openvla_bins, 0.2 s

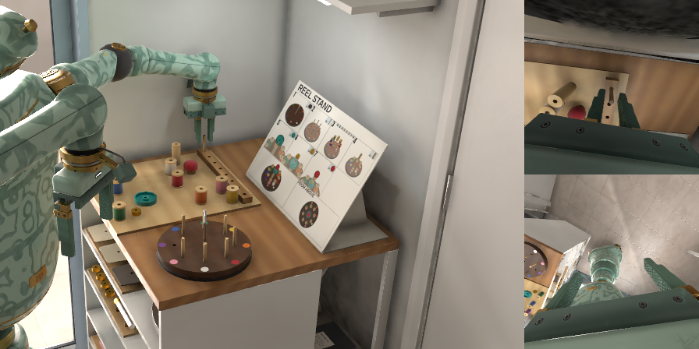R -281 89 1324, -5 88 47, -33 43 -84, 110. L -164 -106 2324, -5 88 48, 93 -13 33, 24. Base. Camera 1086, 5 -88 -47

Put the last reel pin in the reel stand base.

128 128 128 128 128 128 255 128 128 128 128 128 128 55 128 128 128
